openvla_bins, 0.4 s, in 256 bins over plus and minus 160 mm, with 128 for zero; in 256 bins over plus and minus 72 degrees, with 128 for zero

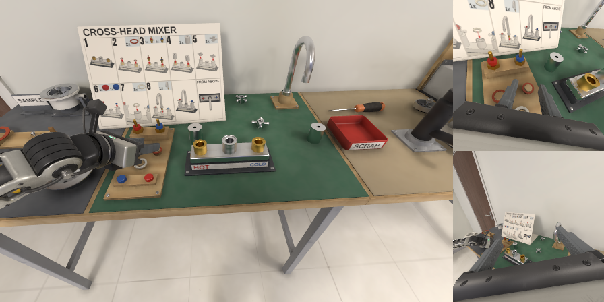R 312 -144 164, -63 -49 61, 77 -52 38, 110. L -208 -18 513, 34 -12 93, 91 29 -30, 42. Base. Head -1 44. Camera 399, 0 -72 -69

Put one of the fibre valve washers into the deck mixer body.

128 128 128 128 128 128 255 130 129 134 128 128 128 96 128 128 128 128 128
